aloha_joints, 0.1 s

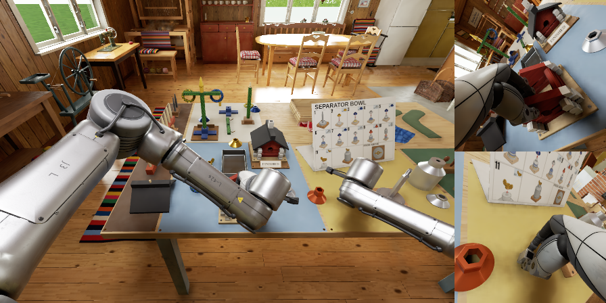R joints 32 59 -47 98 26 -76 86, 663 -454 28, 0 0 -100, 76 -65 0, 6, tips 16 34 134, 17 65 135, 7 47 73, -11 44 64. L joints 93 18 -107 108 49 -90 119, 586 -53 103, 8 27 -96, -99 -6 -10, 13, tips 16 -36 134, 26 -63 136, 7 -65 135, -11 -47 60. Torso joints 716. Base. Head 0 38. Camera 143 -3 647, 79 0 -62, 0 -100 0
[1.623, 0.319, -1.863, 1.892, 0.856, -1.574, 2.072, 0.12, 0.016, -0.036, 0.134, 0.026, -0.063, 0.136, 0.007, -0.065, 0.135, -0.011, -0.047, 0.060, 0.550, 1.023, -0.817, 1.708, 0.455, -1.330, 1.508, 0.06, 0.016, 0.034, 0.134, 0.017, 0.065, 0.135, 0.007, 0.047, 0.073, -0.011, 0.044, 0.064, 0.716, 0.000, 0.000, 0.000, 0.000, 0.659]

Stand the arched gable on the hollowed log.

[1.623, 0.319, -1.862, 1.892, 0.857, -1.574, 2.072, 0.00, 0.019, -0.048, 0.130, 0.025, -0.057, 0.134, 0.007, -0.061, 0.133, -0.011, -0.047, 0.060, 0.550, 1.023, -0.817, 1.708, 0.455, -1.330, 1.508, 0.00, 0.021, 0.075, 0.113, 0.025, 0.026, 0.112, 0.007, 0.047, 0.070, -0.011, 0.045, 0.061, 0.716, 0.000, 0.000, 0.000, -0.001, 0.659]
